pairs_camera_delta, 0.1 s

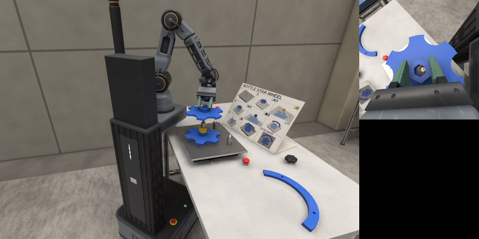R 126 -63 1015, -21 91 -37, -96 -12 25, 44. Base. Camera 607, 0 -91 -42

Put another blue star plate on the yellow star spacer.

position x=-2 y=+24 z=+5 rotation rx=-0.2 ry=-0.3 rz=-0.1 grip=-10 | base forward=+0 left=+0 turn_left=+0.0
